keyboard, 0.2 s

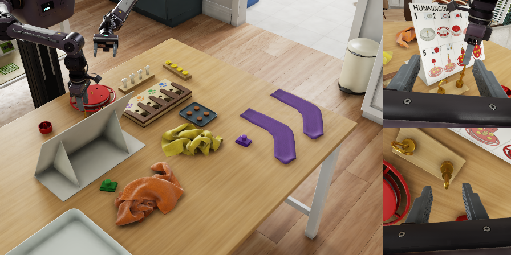R -457 1169 1549, 0 100 1, -19 1 -98, 41. L -388 1065 1782, 7 9 -99, -99 -9 -8, 72. Base. Camera 2112, 0 64 77, 100 0 0

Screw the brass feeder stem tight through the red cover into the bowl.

R> a1 f16 w1
